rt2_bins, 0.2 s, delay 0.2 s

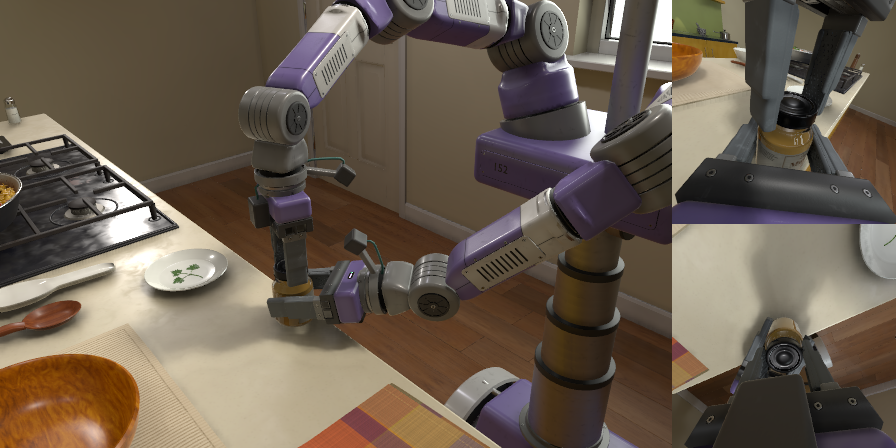R 613 -127 87, 0 0 -100, -27 -96 0, 50. L 620 -137 40, 58 -79 -17, -80 -59 0, 63. Camera 988 495 508, -53 -72 -44, -79 61 -5

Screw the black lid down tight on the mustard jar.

0 128 128 128 128 127 44 146 128 128 128 128 128 128 112
